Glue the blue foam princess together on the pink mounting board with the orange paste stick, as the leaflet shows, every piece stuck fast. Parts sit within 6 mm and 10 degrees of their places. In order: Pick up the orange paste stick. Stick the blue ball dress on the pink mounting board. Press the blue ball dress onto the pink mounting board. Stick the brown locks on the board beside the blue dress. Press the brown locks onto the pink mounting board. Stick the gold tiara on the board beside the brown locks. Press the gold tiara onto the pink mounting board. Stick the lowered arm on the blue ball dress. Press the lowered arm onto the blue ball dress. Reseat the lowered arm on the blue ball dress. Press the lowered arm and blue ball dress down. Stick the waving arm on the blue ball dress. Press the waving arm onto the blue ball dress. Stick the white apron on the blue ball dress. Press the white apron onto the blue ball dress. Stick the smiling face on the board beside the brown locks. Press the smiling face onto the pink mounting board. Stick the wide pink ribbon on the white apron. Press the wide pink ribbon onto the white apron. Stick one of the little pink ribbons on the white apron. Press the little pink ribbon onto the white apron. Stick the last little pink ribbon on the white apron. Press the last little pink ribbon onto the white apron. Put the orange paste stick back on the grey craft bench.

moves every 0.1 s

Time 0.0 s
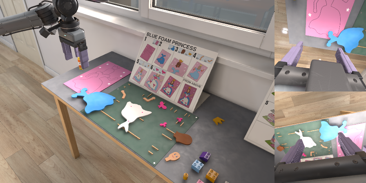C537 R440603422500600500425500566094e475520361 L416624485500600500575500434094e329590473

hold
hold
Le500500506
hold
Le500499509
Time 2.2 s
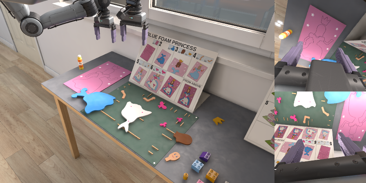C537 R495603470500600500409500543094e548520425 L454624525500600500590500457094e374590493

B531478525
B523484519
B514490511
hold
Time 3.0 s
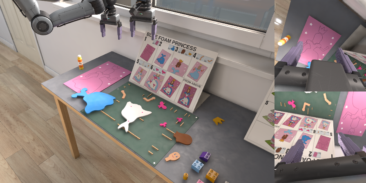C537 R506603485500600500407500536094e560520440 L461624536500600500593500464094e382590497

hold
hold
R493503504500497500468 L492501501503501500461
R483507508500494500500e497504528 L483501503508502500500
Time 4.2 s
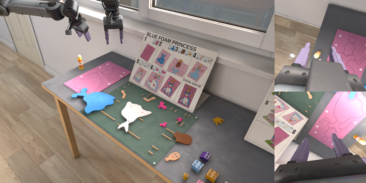C537 R466620505500600500401500486062e534524497 L418627541511587548583519447055e322572524

R458517521500485500500 L454504502504512500500
R453519523501483500500 L448505502501512501500e460437523
R448520525501481500500 L442506502498512502500e456442502
R447521525500481500500 L440507499495511503500e453449483
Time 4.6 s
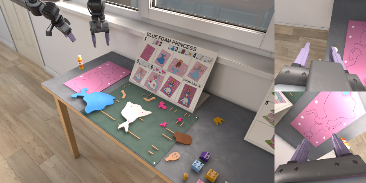C537 R446628516500600500408500461062e513531511 L395628543519586548571521433055e304545533

R448521525500481501500 L440508497492510504500e458451477
R449521526500481501500 L441507498489509505500
R450520526501482500500 L440506499486506507500
R451519524501483500500 L438507499484503508500
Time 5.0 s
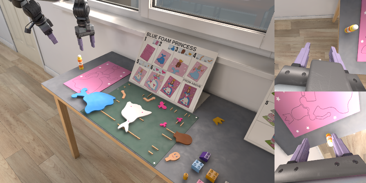C537 R426636525500600499420500439062e488536517 L373631542519592534561516423055e288525523

R459516520500485500500 L439507499483500509500
R472511514500490500500 L442506498481497510500
R485506509501494500500 L452504499483496510500
L468503500488496507500
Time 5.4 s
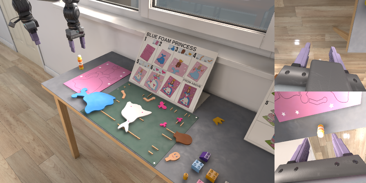C537 R409643533500600500434500425062e472539517 L344634540504600506561502421055e285517519

R500501500 L483502501493498504500
L494501501
L499501501
L500501501500500501500
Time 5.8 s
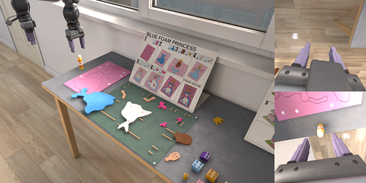C537 R409643533500600500435500424062e471539517 L340634540501600500563500422055e285517519

hold
hold
R500505500
R499513500e499514494
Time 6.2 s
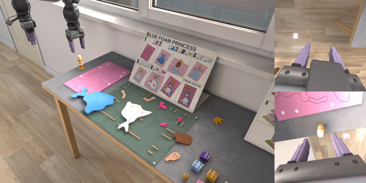C537 R409644533500600500434500424062e471539517 L340634540500600500563500422055e285518520

R499522500e497523490
R499529500e495525488
R500532500e493525487
R500532500e493524485
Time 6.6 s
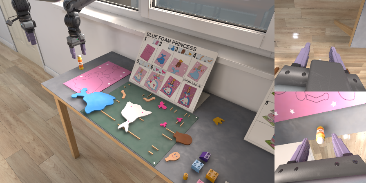C537 R409656534500600500434500424062e469550512 L340634540500600500563500422055e285518520

R500525500e494519487
R499516500e496512491
R500507500
R500502500
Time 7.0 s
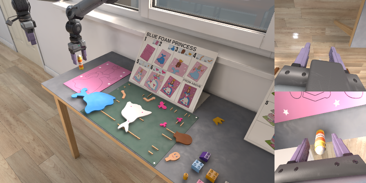C537 R409663533500600500434500424062e467556508 L340634540500600500563500422055e285518520

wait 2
R500500500500500500460
R500500500500500500460
R500500500500500500460
hold
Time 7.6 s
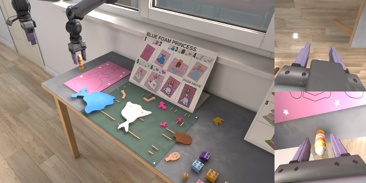C537 R409663533500600500434500424048e466556508 L340634540500600500563500422055e285518520

R500500500500500500460
hold
hold
hold
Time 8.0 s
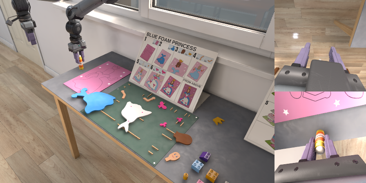C537 R409663533500600500435500424026e466556508 L340634540500600500563500422055e285518520

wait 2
R500499500
R500492500
R500485500499500501500
R501480498497499504500
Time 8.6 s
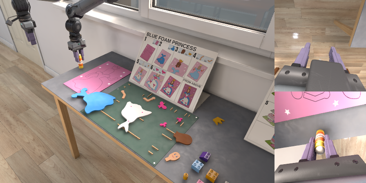C537 R409660533500600500435499424025e468555509 L340634540500600500563500422055e285518520

R502479495494498508500
R505484492489495515500
R505490490486493521500
R506492489487494525500
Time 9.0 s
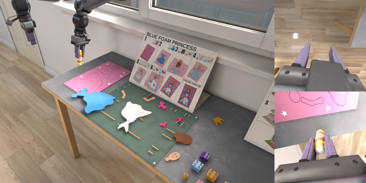C537 R410654531484598488440480422025e483554509 L339634541500600500563500422055e285518520

R505491488489495528500
R505490488492496529500
R506490489495497530500
R506490490498499531500e537512475
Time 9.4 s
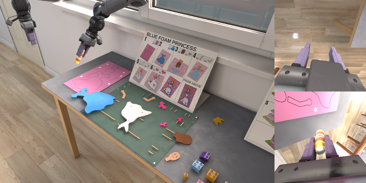C537 R413649525444577471465446424025e501559502 L340634541500600500563500422055e285518520

R507489490501501530500 L501500499
R509488491505504530500 L505500498498503498500
R510488492509506529500 L510501497496507495500
R511489492512508526500 L519502494493512491500
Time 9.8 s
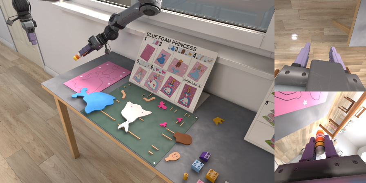C537 R416643521414547479487441420025e515565487 L342634540503600497559496419055e285518520

R510489493515510524500 L527502492490517487500
R512489493518512521500 L533502490489520483500
R513489494520514518500 L536502489489521480500
R514489494522515514500 L537502489490519478500
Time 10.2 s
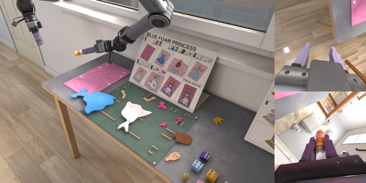C537 R422638519402520504488460409025e524571468 L356635535523595477530471409055e288522524

R514490494523516510500 L536501490491517476500
R513491494523515506500 L535500490493516474500
R511493495522514504500 L536500489495514473500e511514511
R508494497517511502500 L536500490497511472500
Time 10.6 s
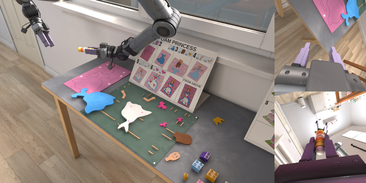C537 R427634516405504530470491405025e528574450 L372636530549577459492456410055e293529529

R505497498510507501500 L536498492498509470500
R502498500 L535498492499507470500
L535498493501504470500
R500500500500500500500 L534498493502501470500
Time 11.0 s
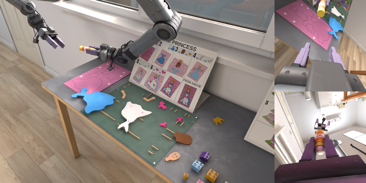C537 R429633516407500536464500407025e528575446 L387635527573548451464466413055e299538532

L533498493503498469500
L533498494505495470500
L533498495506492472500
L530498495505492476500
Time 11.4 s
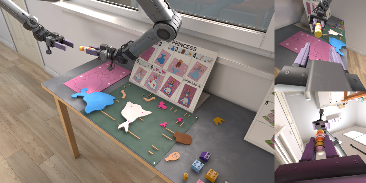C537 R429634516407500536464500407025e528575446 L402634525590514458459490409055e305552529

L527498494504493482500
L528499492502495491500
L530500490500498497500
L531500489
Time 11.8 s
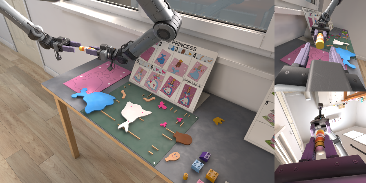C537 R428634516407500536464500407025e528575446 L415633521593499464464500407055e310562525

L530500489
L525500490
L519500493500500501460
L510500496
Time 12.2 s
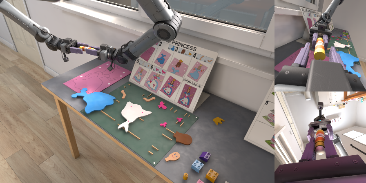C537 R429634516407500536464500407025e528575446 L426634517593500464464500407055e315566524

hold
hold
hold
hold
